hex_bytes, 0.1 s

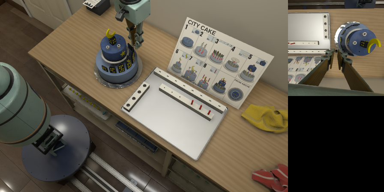R -55 783 696, 2 100 0, -72 2 70, 14. Base. Camera 1044, -2 88 47, 100 3 0

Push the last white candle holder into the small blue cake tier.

7FB8E96F97FB80C7EDEF8800800800
